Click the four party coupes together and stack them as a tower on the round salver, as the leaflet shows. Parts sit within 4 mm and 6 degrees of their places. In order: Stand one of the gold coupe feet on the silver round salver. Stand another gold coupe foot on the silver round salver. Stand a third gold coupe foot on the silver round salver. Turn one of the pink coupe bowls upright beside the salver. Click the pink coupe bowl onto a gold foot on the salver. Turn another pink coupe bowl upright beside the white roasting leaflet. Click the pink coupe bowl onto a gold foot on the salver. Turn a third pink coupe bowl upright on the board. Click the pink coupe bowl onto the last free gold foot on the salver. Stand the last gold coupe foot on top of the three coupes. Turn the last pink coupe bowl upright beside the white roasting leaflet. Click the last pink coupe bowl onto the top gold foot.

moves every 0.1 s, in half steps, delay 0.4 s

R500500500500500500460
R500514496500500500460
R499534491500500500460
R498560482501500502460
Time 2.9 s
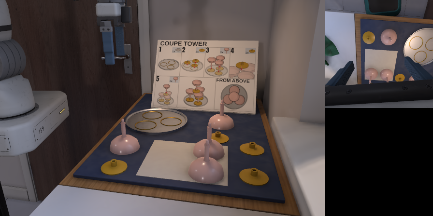C521 R473532422500600500505500600110e391435445

R498582478499502503460
R497596473500506504460
R497598473501508509466
R496596472500510512500
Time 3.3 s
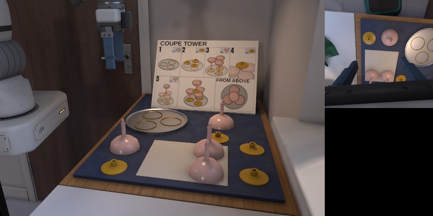C521 R473537420500600500505500600087e393435444

R496598472500510512500
R495598474500510512500
R495596474503510512500
R495592477502510511500
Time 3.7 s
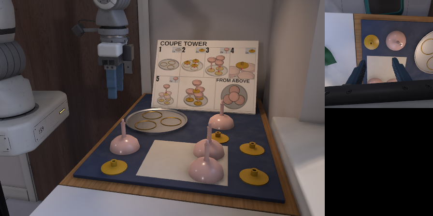C521 R472556415495600501509500600051e405437439

R495586482501508509500
R494570487
R494552494499502503500
R494532499
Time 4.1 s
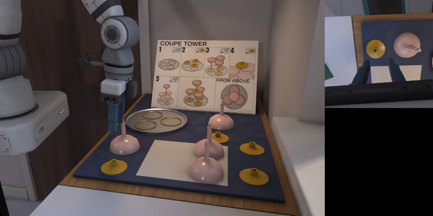C521 R471576410486599503516499599040e423444431

hold
R500502500
hold
hold
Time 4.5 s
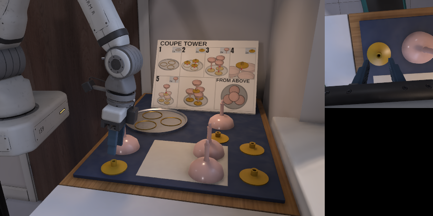C521 R470590408483598503519500598040e435451425

R498506501
R496518500
R493530500
R493538500500500500488
R494536502
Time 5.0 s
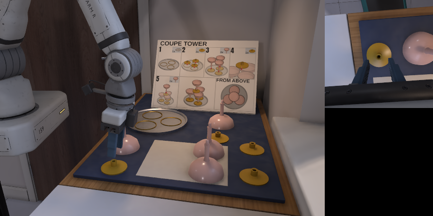C521 R470591408483598503519500598040e436452424

R494530502
R496518500
hold
hold
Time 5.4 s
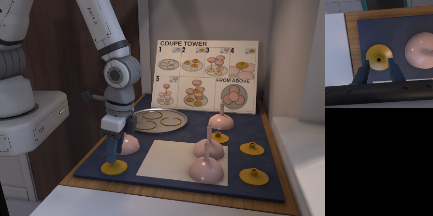C521 R469596408483598503519500598040e439455423

R500498500502500499484
hold
R500500500
hold
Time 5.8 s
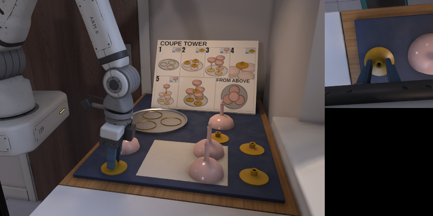C521 R468600408483598503519500598028e442458422

hold
R500500500500500500495
hold
hold
R501476502
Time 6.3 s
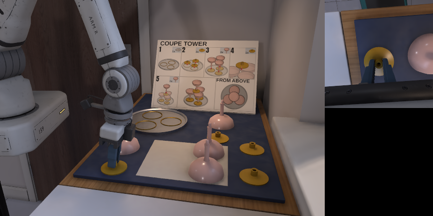C521 R468600408483599504519499598016e442457421

R503448508
R505420523
R509406540
R514404555
R517412567
R522426581
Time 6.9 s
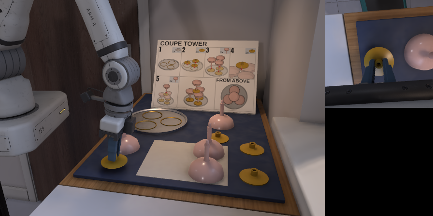C521 R468593409484599504519499598016e439455423

R525440591
R526458600500502500500
R527476604
R528498606
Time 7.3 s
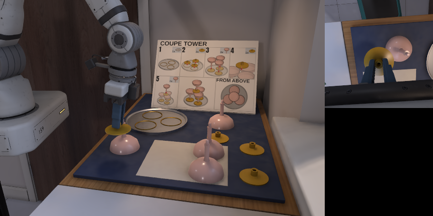C521 R472575421484599503519500598016e426445434

R530520605501500502500
R527542601
R526558592
R523574583
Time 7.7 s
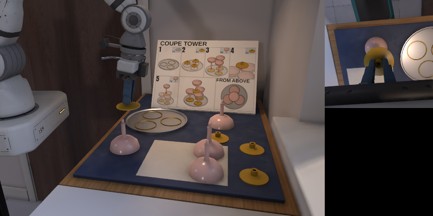C521 R477567441484599503520501598016e421442443

R522582574
R517586563
R513580549
R508566531
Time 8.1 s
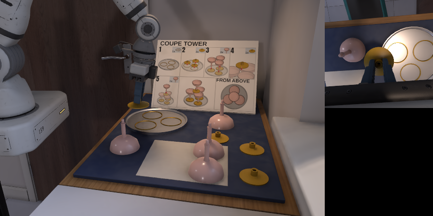C521 R482576461483598503520501598016e430446451

R505548516
R502526506
hold
hold
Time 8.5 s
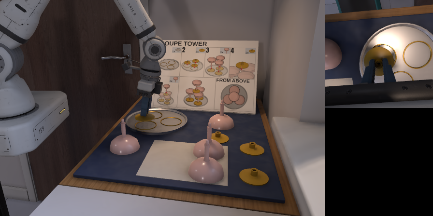C521 R485592473483598503520500598016e444456460

hold
R500502500
R498506501501500497500
R498508501
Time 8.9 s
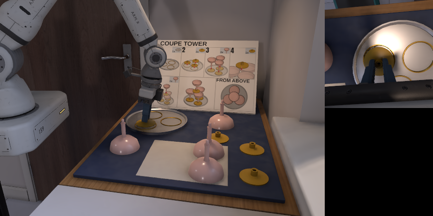C521 R486597474483598503520500598016e448460462

R497508499
hold
R500504500500500500511
hold
R500500500
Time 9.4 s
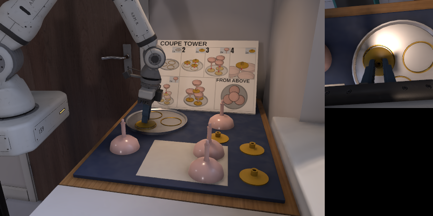C521 R486598474484599504520500598016e448460462

hold
hold
hold
R503484498500500500513
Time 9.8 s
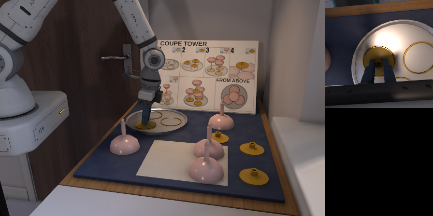C521 R486599474484599504520500598021e449460462

R515468493
R541456483
R569460470500500496500
R593470459498500494500
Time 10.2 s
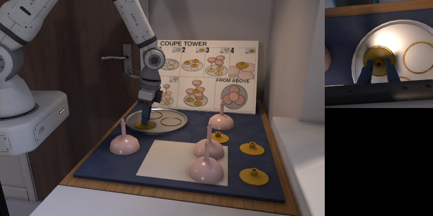C521 R486599474484599504520500598031e449460462

R602480455497500492500
R608486454498500489500
R608488454498500489500
R606488453498500489500
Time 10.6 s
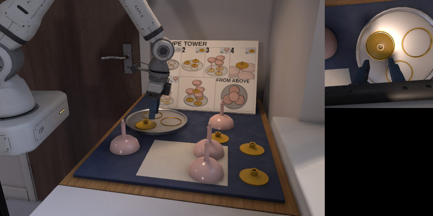C521 R496591470486599504520499598040e447458459

R606490453498500489500
R608490454498498489500
R605494456496498491500
R588506462497500492500
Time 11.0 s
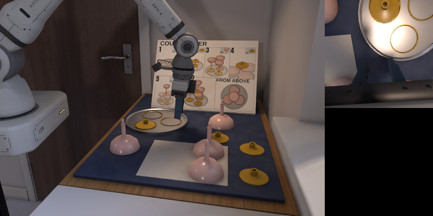C521 R517588461492600502520499598040e454464454

R563518472
R535522484
R516522492
R504514500
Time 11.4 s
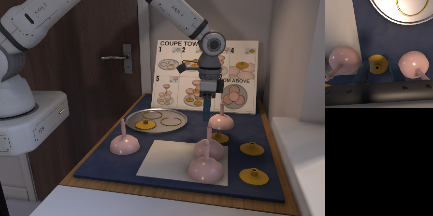C521 R539586451498600500519500598040e462473450

R500506500
hold
hold
hold
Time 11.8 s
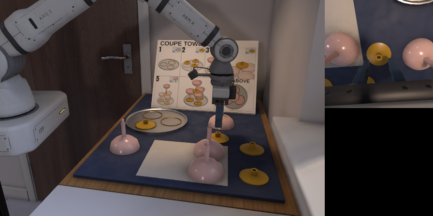C521 R545591448499600500520500598040e468480448

R500512500
R500524500499500498500
R500536500
R500538500500500500488
R500534500500500500500
R502524499
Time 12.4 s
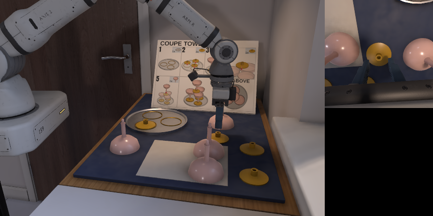C521 R545592448500600500520500598040e468481448

R500512500
hold
hold
R498500501500500500485
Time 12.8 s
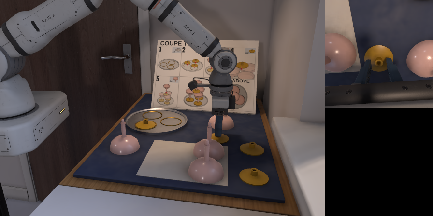C521 R546599448500600500519500598028e470485448

hold
R500500500
hold
hold
R499500498500500500496
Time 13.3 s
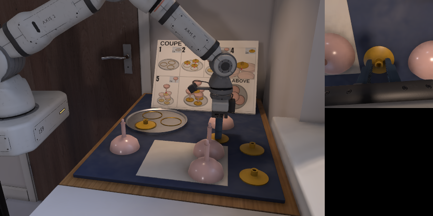C521 R546601448500600500519500598028e471486448

hold
hold
hold
R496486505
R489472512
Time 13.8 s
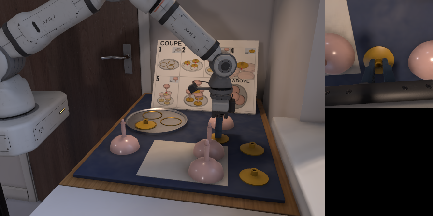C521 R546601448500600500519500598015e471486448

R468464528
R448468545
R430478562
R422488572
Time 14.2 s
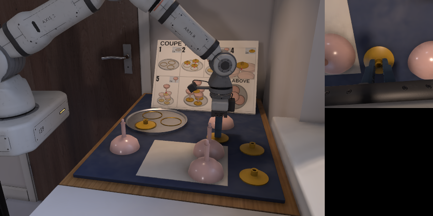C521 R545599449500600500519500598015e471485448

R419494574
R419494574
R418494572
R420498571
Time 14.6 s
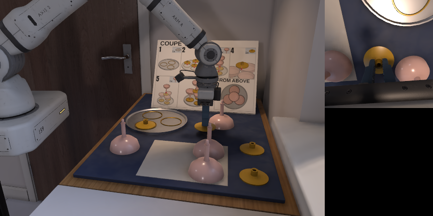C521 R534594459500600500519500598015e464476452

R434506559
R452516543
R473520525
R488520510
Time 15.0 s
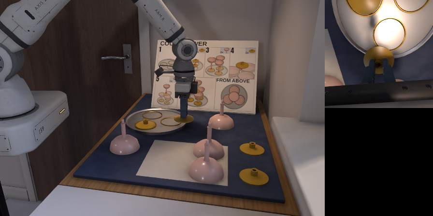C521 R518593474500600500519500598015e456467460

R495512503
hold
R500500500
hold
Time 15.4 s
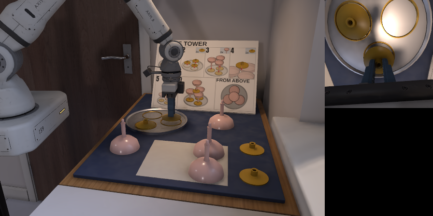C521 R509596482500600500519500598015e452464466

hold
R502504499
R502508499
R500512500
R500510500
R500506500
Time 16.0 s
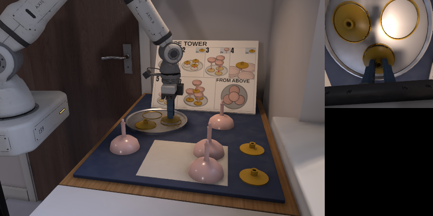C521 R509597482500600500519500598015e453465466

R500502500502500499512
hold
hold
hold
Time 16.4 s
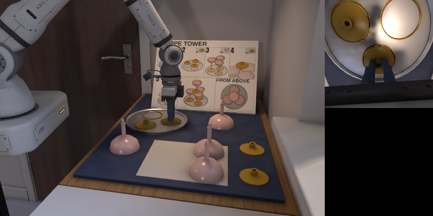C521 R509599482500600500519500598015e454466467

hold
hold
R505484497500500500513
R511470491
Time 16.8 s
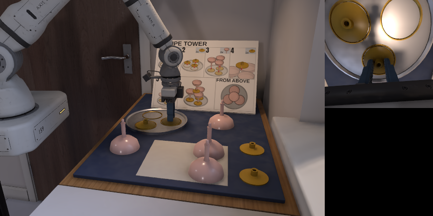C521 R509600482500600501519499598027e454466466

R532460472498506497500
R551460453498512494500
R571468437496518491500
R580478429497522488500
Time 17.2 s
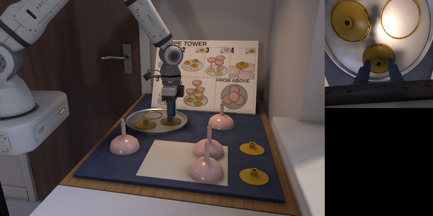C521 R510598481500600501519499598040e454466466

R584486427494526487500
R584488427493528485500
R583488425492530484500
R583488425492530484500
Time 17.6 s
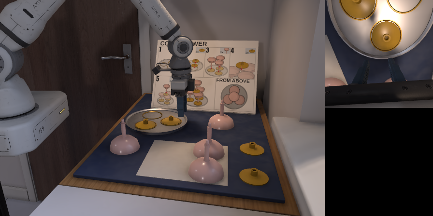C521 R521591471505600499528500596040e453464461

R583488425490530485500
R584490427491528487500
R584490427491526487500
R581494426491522489500
